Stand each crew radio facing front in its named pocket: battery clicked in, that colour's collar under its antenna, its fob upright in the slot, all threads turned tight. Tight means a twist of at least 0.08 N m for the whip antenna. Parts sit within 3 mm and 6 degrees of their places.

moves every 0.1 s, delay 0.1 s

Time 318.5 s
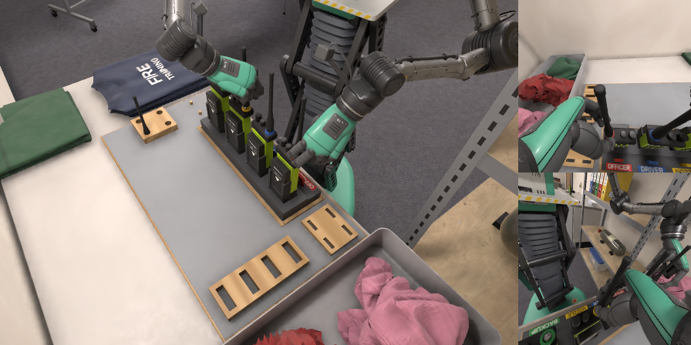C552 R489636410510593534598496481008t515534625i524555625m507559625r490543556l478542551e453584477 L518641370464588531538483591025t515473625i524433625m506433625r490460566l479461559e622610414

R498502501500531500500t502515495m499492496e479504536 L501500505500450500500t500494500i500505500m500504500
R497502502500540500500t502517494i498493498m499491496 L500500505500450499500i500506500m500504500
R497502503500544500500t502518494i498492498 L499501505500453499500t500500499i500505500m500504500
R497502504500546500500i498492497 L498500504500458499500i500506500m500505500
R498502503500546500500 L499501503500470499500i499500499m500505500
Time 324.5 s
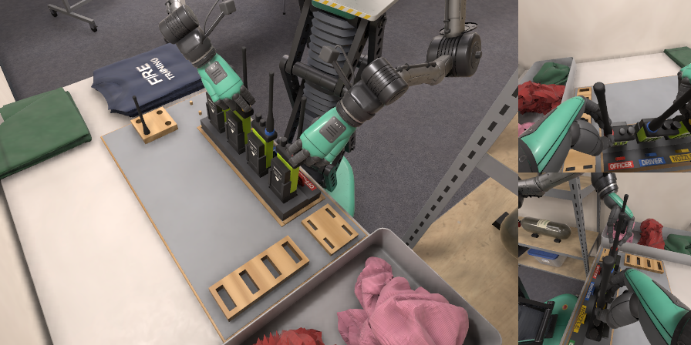C552 R488640410524587543567517428015t515532625i523562625m506563625r490540566l478539560e450590488 L518641370470588537554483583015t515468625i524439626m507438625r490460566l478461559e609620425

R505499498499448500500t500501499i500495500m500497500 L501500503500462500500t500499499i500501499m500505500
R504499498500456500500m500501500 L501501503500468500500t501497499i500502499m499500500
R502499499500473500500t500511497i499497499m500497499r500500499l501500499 L500501503500481500500t502489496i499506498m499502498r500500499
Rt501520494i499495497m500493497r500500497l501500497 L499501502501493499500t503481494i498509497m499505497r500500497l501500497
Rt502525492i498491496m499490496 L499500501t504477492i497512496m500509496
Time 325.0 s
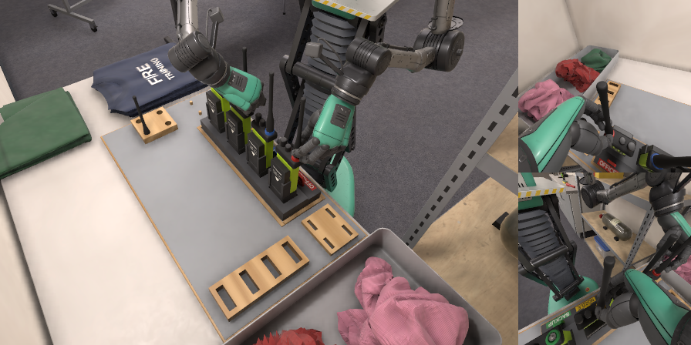C552 R489640410495587548597516480012t515534625i524560626m507561626r490540565l479539559e461585470 L518640371456588520512484598011t513466624i524440626m506440625r490460565l479461559e606624436

R500500500500502501500t502522492m499489495r500500497l501500497 Lr500500497
R499500500500514501500r500500497l501500497 L499500499500508500500i498512496r500500497l501499498
R497500500500529501500i499490497r500500497e479507528 L499500499500516500500t504485495i499510497m500507497l501499498
R495501502500543500500r500500497l500500498 L499500499500523500500r500500497l500500498
R494501503500551500500r500500497l500500498 L498500498500527500500i498509497l500500498
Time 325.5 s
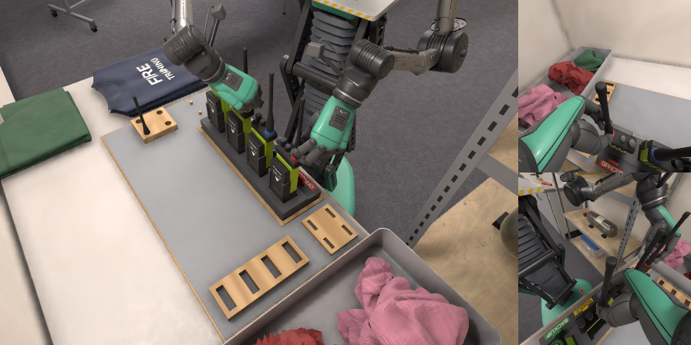C552 R489639410512588547583517447011t514535625i524559625m506562626r490540560l479539554e454588480 L518640370462588528531483594011t513465624i525440626m506440625r490460560l479460555e608622431

R494501504500555500500 L497500498500530501500t504485495r500499497l500500498
R495501505500556500500t504521492r500501498l500501498 L497500498501530501500
R497501505500556500500 L498501499501529500500t505485495l500499498
R498501505500554500500 L498501499500528500500r499499498
R500501505500554500500r499501499l500501499e507518542 L497500499500528500500t505482494i498510497m499508497
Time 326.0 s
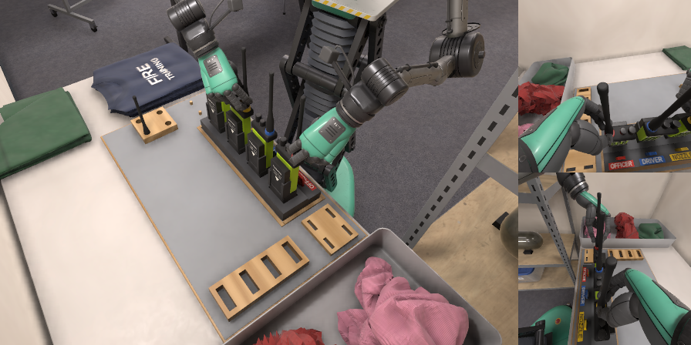C552 R488639411545588516503517402011t514535625i524559625m506562626r491541557l479540552e444593509 L518641370481588544573483566011t514466624i525440626m506440625r490459557l479459552e609617417

R501501506501554500500e518529533 L496500500500529500500t504480493i497511496r499499499l500499499
R501501506501556500500 L497500500500530500500t505478492i497512496m499509496r500498499
R502501505500556501500t505521492r500501499l500501499 L497501500500530501500m500509496
R502501504500556501500 L497501500500529500500
R503501503501556500500t504518494i498492497m499490495 L497500501500529500500t504481494i498510497m500508497
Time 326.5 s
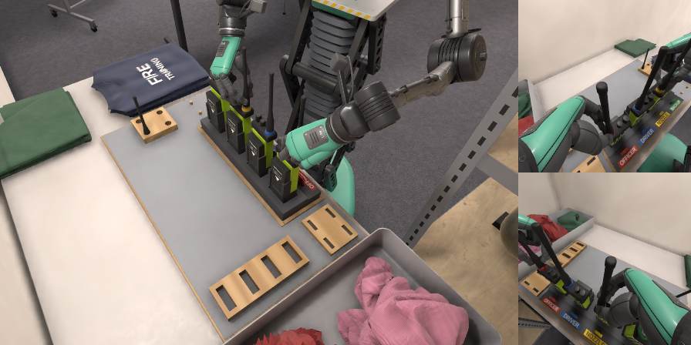C552 R488640412539588471420516443011t515535625i524560625m506562626r490542556l478542551e456608518 L518641370505588548597483520011t514466624i524440626m506440625r490457556l478458551e600610405

R503500502501552500500t501508498i499496499m500496498e540528471 L497500501500526500500t502492498i499504499m500503499
R504500501501544500500t499500500i500501500m500501500r500499501l500499501 L498500501500522500500t500501500i500500499m499500500
R503500501501528501500t500499500 L498500501500514500500t500501500i500499500m500499500
Rt500498500i500501500m500502501 L499500501t500502500i500498500m500498500
R499500500501490500500t501498500i500502500m500503500 L500500500500495500500t500501500i500498500m500497500
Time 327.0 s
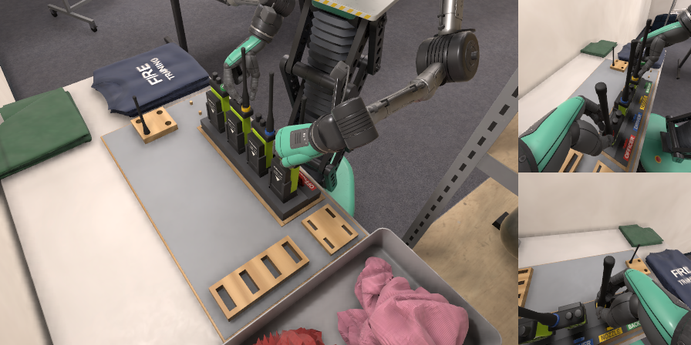C552 R489640412515588454401517500015t514532625i524561626m506563626r490541557l478541551e471617507 L518641370520588544598483488015t513469625i524439626m506439625r490457556l478458551e592606399

R497500500501472500500t501496500i500504500m500505500 L501500500500485500500t500504500i500495500m500495500r500501501l500500501
R495500499500458500500t501494500i500506500m500505500r500499504l501500501e462478527 L502500500500477500500t501506499i500494499m500494500r500502503l500501501e518513515
R496500498500449499500m500502500l501499505e458470527 L503499500500473500500t501504500i500496500r500502506l501502505
R497500497500445499500e460467520 L503500500500471500500t501502500r500502506l500501503
R498499496500444499500t500500499r500500505l500499503 L503500500500470499500r500500502l501501505
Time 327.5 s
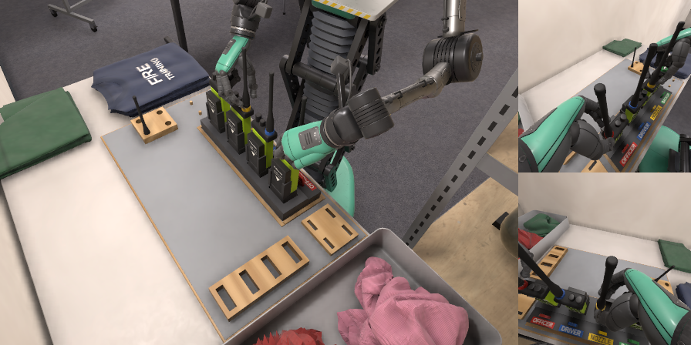C552 R488640411541588476426517435027t515526625i524567626m506568626r490540561l479540555e454606517 L518641370502588548595483526027t514474625i524433626m506433625r490459561l478460555e601611407

R498499495500445499500l500500502 L503500500500471499500t501500500r500500502l500501504
R498498495499446499500 L503499500500472500500r500500502l501501504
R498498494499446499500r500500502l500500502 L503500501500472500500l500500502
R500498494499444499500i499497499m500498499l501499502 L503500501500471500500t500498500i500502500r500500503l500500501
R502498494499444499500t500504500i499493499m500494499 L503500502500470500500t500494500i500506500m501504501l500500501
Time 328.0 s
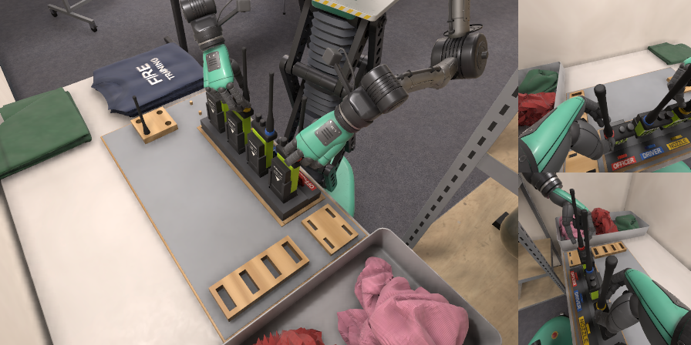C552 R488640411543588521512518402025t515527624i524567626m506567626r490540566l478539558e446595506 L518641370478588543570483570026t515474625i524433626m506433625r490459564l478461559e610617418

R503499495500444499500i500494500 L503500502500470500500i500506500
R504499496500444500500m500495500 L502500502500471500500t500495500i500507500m500505500
R505498497499444500500t500503500i500496500m500496500 L502500502500471500500i500507500m500506500
R505499498499449500500t500503501i500494500m500500501 L501500502500473500500t500500499i500507500m500506500
R504499499500456500500t500503500i500494500m500502500 L500500503500477499500i499501499m500506499
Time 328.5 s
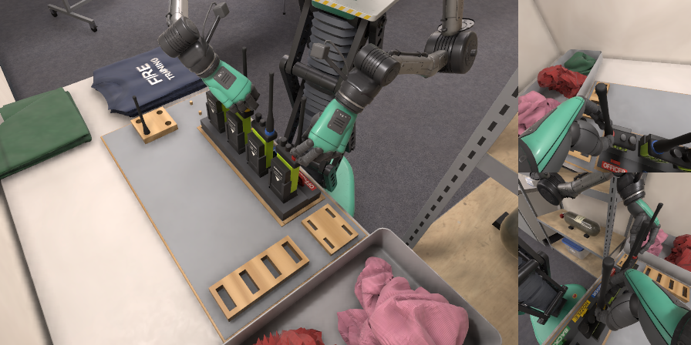C552 R489640410508588548588517455014t515531624i524560626m506561625r490540566l479539559e457590477 L518640370459588526526484595014t514470625i525442627m507441626r490459566l478461560e609622431

R502499500500470500500t500504499i499498499m500498499 L500500502500485499500m500506500
Rt501511496i498495497m500494497r500500497l500501498 Lt502497499i499505498m500502499
Rt501514495i498495497m500492497l501500497 Lt502489498i499509498m499504498r500500499l501500498
Rt501512496i499495498m500494498r500500497l501500497 Lt502483496i498511498m499506496r500500497
R499500500500511500500t501512496r500500497l501500498 L499500501501506500500l501500497
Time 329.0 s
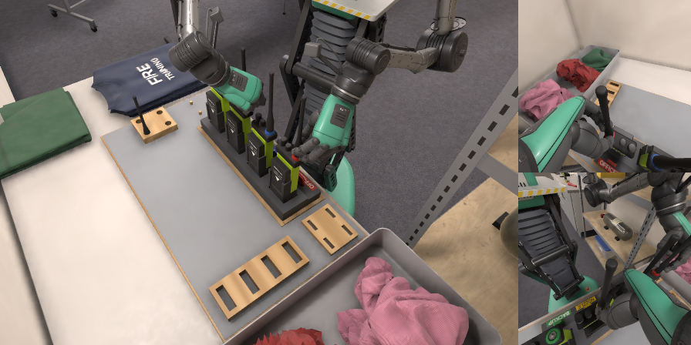C552 R489640410495588548597516480012t515532624i523558625m506560625r490540563l479539556e462587470 L518640370457588520513484598012t514470624i524444626m506443626r490459565l479461558e607623434

R498500500500526500500r500500497l500500498 L499500500501514500500i498509497m500507497r500500497
R495500502500541501500t501512496r500500497l500500498e474512541 L499501498500522500500t503484495i498510496m500507496r500500497l501500497
R494500503500550501500i499495498r500500497l500500498e472514554 L498501498500527500500t503483495m500508496r500500497
R494500504500555500500t502514495i499494498m499492497l500501498e475513560 L498500499500529500500t504481494i497511496m499509496r500500497l500500498e504490476
R496501504500556499500t503516495i499493498r500501498l500501498 L498500499500529500500t504480493i497512495m499510495r500500497l500500498
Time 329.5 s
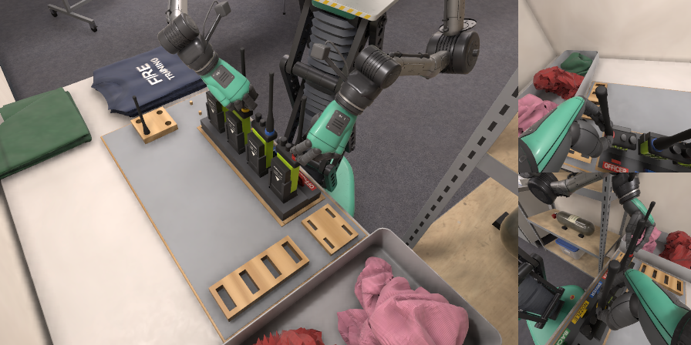C552 R488639410527588540560517422011t514533624i523558625m506561625r491540559l479540553e450593491 L518640370468588535548483586011t513469624i524444626m506442625r490460560l479461555e610619425

R497501505500555500500t503517494m499490496 L498500499500529500500l500500498
R498501506500554500500r499501498l500501499 L498501499500529500500r500499498l500499498
R499501506500553500500i498493497 L498500499500528501500
R501501506501553500500r499501499l500501499 L498500499500528501500
R502501506501553500500 L497500500500528500500r499499499l500499499
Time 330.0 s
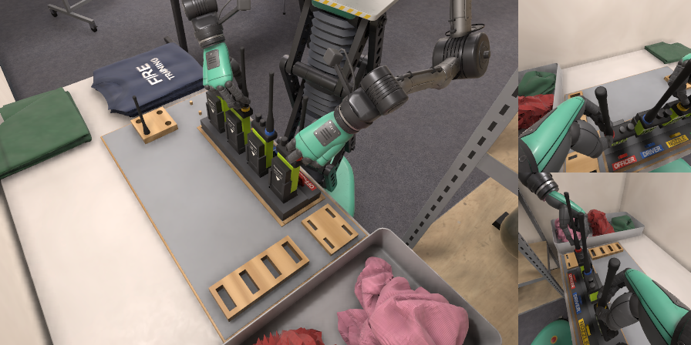C552 R488640411548588501470517406011t514533623i523558625m506561625r490541557l478541551e446597515 L518641370489588547584484551011t513469624i524444626m506443625r491459557l479460552e607614412

R502501505501555500500 L497500500500529500500
R502501504500556500500t504517494r500502499 L497500500500529500500
R503501503500556500500 L497500500500529500500i497511496r500499499l500499499
R504500503501553500500t502509498i500496499m500495498r500501500e538531472 L498500500500528500500t502489497i499506498m500505498l500499500
R505500502501547500500t499500500i500499500m500501500r500499500e537525467 L498500500500524500500t499500500i500501500m500501500r500501500l500501500
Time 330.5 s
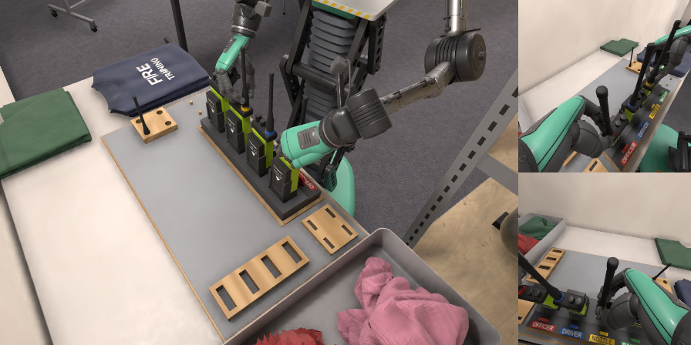C552 R488640412528587460406517471011t514533624i523558625m506561625r490543556l478541551e461611513 L518641370514588546599483503011t513469624i524444626m506442625r490458556l478458551e597608401

R504500500501533501500t500499500i500501500 L499500500500517500500t500501500i500499500m500499500r500501501l500501501
R503500500501517501500t500499500i499502500m500502500r500499500 Lt500502500i499499500m500498500
R501500501501505500500t501498500i500502500m500502500 L500500500500502500500t500502500i499498500m500497500
Rt501498500i500503500m500503500 L500499501t500503500i500498499m500497500
Rt501496500i500504500m500504500 Lt501505500i500488499m500492500r500500502l501501502
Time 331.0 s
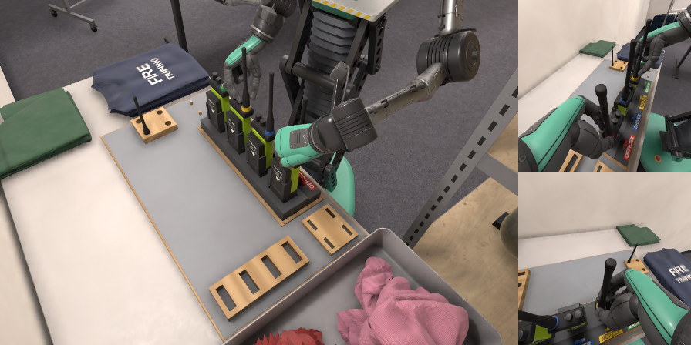C552 R488640412514587454401517501018t514530624i523561625m506564625r490542556l478541551e468616506 L518641370521588544598483487018t513472624i524440626m506439625r490459557l478459552e592606399

Rt500498500i500505500r500499502l500499501 Lt502503500i500489498r500502503l501501504
Rt501498500i500504500r500499504l500499503 Lt502500500i499494499r500501506l501501503
Rl501497504 Lr500500504l500499504
Ri500502500r500499506l501499505 Li500502501r500501503l500500503
R500501500 Lr500500502
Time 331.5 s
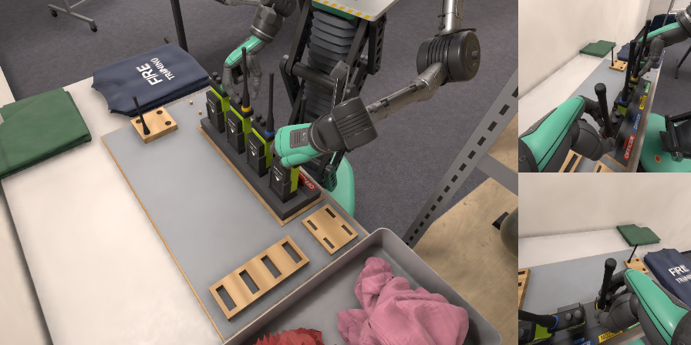C552 R488640412515588454401517501024t515527624i523566625m506567625r490540561l479539555e468616506 L518641370521588544598483488027t515474624i524432625m506433625r490460563l478460557e593606399

Rr500500504l500500502 Lr500500502l500500502
Rr500500502l500500502
Rr500500502 Lr500500502l501500501
Rl500500502
R500500500500497500500 L500500500500498500500
R499500499500484500500 L501500500500490500500
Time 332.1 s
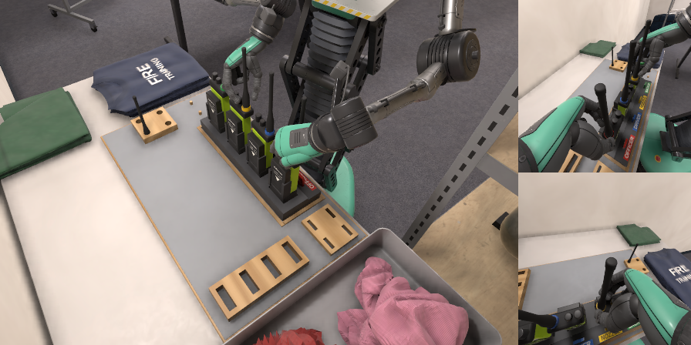C552 R489640412515588454401517500025t515527624i523567625m506567625r490540566l478539559e468616507 L518641370520588544598483489026t515474624i524433626m506433625r490460566l479460559e593606399

R497499499500469500500 L502500499500480500500
R496499499500456500500l501500500e463475528 L503500499500472500500
R496499499500448500500e460467527 L504500500500467500500e527515523
R496499498500444499500m501500500e463464519 L504500501500464500500e526516526
R497499497500444499500e469466506 L503500501500464500500
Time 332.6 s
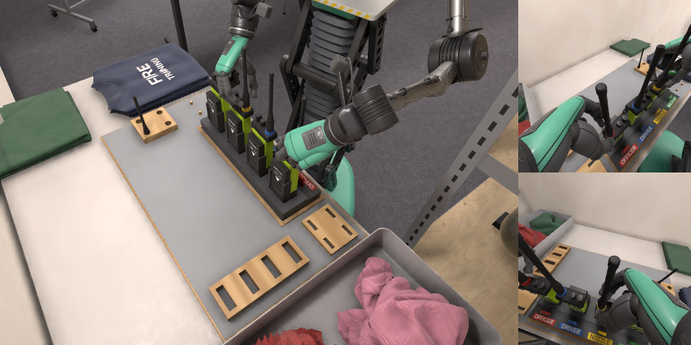C552 R488640411542588479429517431025t515527624i523567625m506567625r490540566l479539559e452603517 L518641370497588548592483537026t515474624i524433626m506433625r490460566l479460559e604612408

R497498495499445499500 L503500500500464500500
R497497494499446499500 L503500500501465500500
R498498494499447499500 L503500501501466500500
R500498494499447499500i500499500m500498500 L503500502500466499500t500499500i500503500m500502500
R502498494500445499500t500504500i500496500m500495500 L502500503500465499500t500495500i500506500m500505500
